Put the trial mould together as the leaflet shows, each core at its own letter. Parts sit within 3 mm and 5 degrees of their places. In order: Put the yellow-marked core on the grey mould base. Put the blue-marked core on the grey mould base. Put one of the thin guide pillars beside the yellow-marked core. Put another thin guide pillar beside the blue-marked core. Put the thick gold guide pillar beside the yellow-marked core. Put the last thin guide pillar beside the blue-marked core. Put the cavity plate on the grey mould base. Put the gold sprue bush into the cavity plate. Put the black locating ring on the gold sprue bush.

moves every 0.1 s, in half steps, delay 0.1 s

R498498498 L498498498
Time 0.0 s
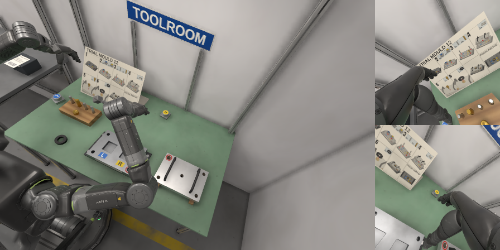C554 R465668365500600500536500593096t515488623i521606624m504606625r487607622l472604602e488663284 L373659431500600500464500407096t515512623i521394624m504394625r487393622l472396602e298650389

R496490498 L496492498
R496476496e500498514 L496476496e512502504
R494460494502500498500e500490518 L496458494502500498500e518496504
R496450494e496476514 L496448494e518482498
R496442496e494472520 L494442494e524476495
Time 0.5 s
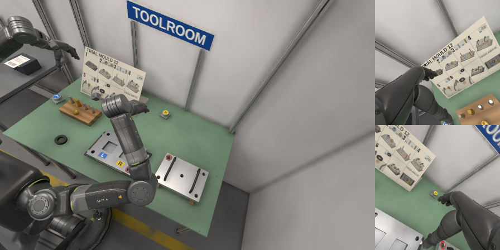C554 R465664365500600500536500593096t515488623i521606624m504606625r487607622l472604602e488662286 L373654431500600500464500407096t515512623i521394624m504394625r487393622l472396602e300649390

R498444498e491470522 L496444498e526472493
R498454502e492472514 L498456502e518472494
R498456502e494468508 L498460502e514472492
R496454500e492466508 L498454500e514468492
R496454498e492466508 L498454498e514464492
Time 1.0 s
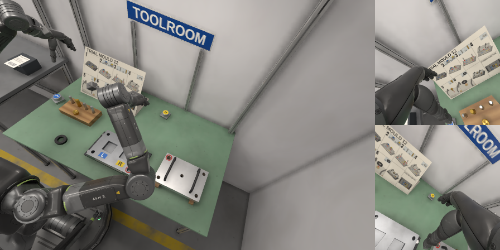C554 R465650364500600501536499593096t515488623i521606624m504606625r487607622l472604602e486654290 L373640431500600500464501407096t515512623i521394624m504394625r487393622l472396602e305642388

R498454500e492468510 L498456500e516468492
R498454502e492468514 L498456502e518468492
R498460504e492474516 L498464502e520476494
R498474502498500500500e494488516 L498476502e520490498
R498488502e496498512 L498490502500500502500e516500500
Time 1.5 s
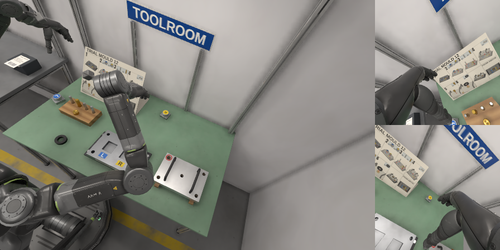C554 R465639365500600500536500593096t515488623i521606624m504606625r487607622l472604602e484645292 L373630431500600500464500407096t515512623i521394624m504394625r487393622l472396602e309634386

Re498502506 Le508502500
R496500498500500500500
R496498498
hold
hold
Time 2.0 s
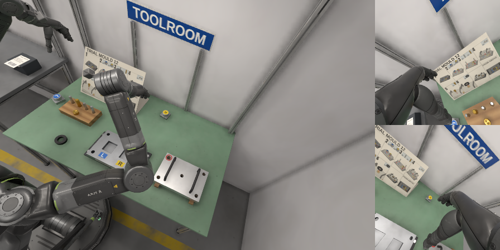C554 R465639365500600500536500593096t515488623i521606624m504606625r487607622l472604602e483646294 L373630432499600500464500407096t515512623i521394624m504394625r487393622l472396602e311634386

hold
Li501500500r500507501l500501501
Li502500500m501500500r500533498l502518507
Lm502500500r502561474l505549500
Li502500500r502554453l507562474
Lr504529453l505542454
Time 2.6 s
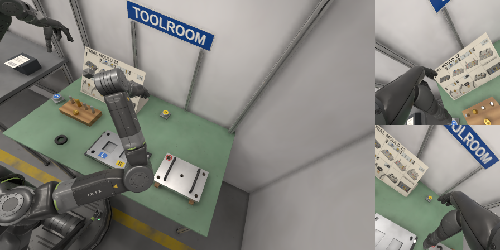C554 R465639365500600500536500593096t515488623i521606624m504606625r487607622l472604602e483646294 L373629431499600500464500407096t515512623i523395624m505394625r486445608l474433608e311634386

Lr502507474l503513461
Lr500501492l501500483
Lr500500494l501500494
L492502500t500495501i500508501m500505500l500501496
L482514502500498498500t500490501i500514501m500511500l500500497
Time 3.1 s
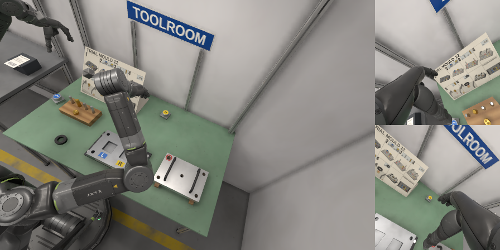C554 R465639365500600500536500593096t515488623i521606624m504606625r487607622l472604602e483645294 L373629431499600500464500407096t515512623i524395624m506394625r490460568l479461561e311634386

L464532505500492498500t500489501i500514500m500512500e464524511
L442554511498484500500t500487500i500511500m500512500e436530510
L424574512498478500500t500489500i500505500m500511500e408534506
L412590514500472500500t500495500i500504500m500505500e406548504
L410590516500468500500t500498500i500501500m501500500e414556498
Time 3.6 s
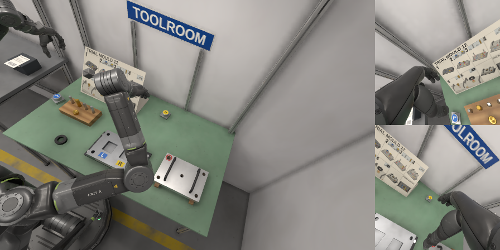C554 R465639365500600500536500593096t515488623i521606624m504606625r487607622l472604602e483645294 L360643434500600500476500403066t515494624i524413625m506412625r490460566l479461559e298640388

L408596516498464500500t500493500i500504500m500502500r500499499e426562494
L410592516498460500500t500498500i500501500m500502500r500499500e430554488
L408594516500458500500t500494500i500503500m500504500e430552482
L408596516500458500500t500502500i500499500m500501500e434550478
R498496498 L408592516500460500500
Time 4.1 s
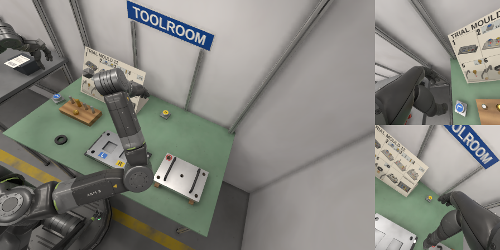C554 R465639365500600500536500593096t515488623i521606624m504606625r487607622l472604602e483645294 L339665438500600500507500400060t515490624i524416625m506414625r490459566l479461559e277655385

L410594516500462500500i500498500
L410594516500464500500
L414590516500468500500
L418584514498472500500
L432572510500480500500
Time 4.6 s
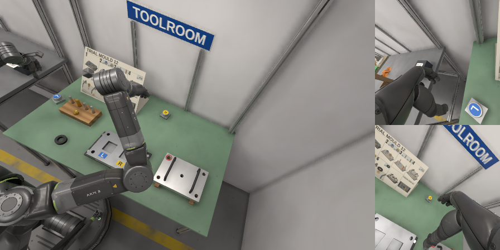C554 R465639365500600500536500593096t515488623i521606624m504606625r487607622l472604602e483645294 L316690442501600500539500408062t515492624i524415625m506415625r490459566l479461559e262666378

L452550507500488500500
L474528503500494502500
L490510500
hold
hold
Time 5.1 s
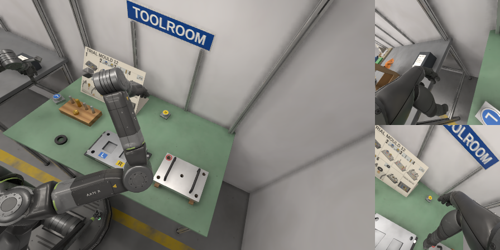C554 R465639365500600500536500593096t515488623i521606624m504606625r487607622l472604602e483645294 L305702444500600499548499412062t515492624i524415625m506415625r490459566l479461559e257670374

hold
hold
hold
L500496498
L500494496
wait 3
B500499499
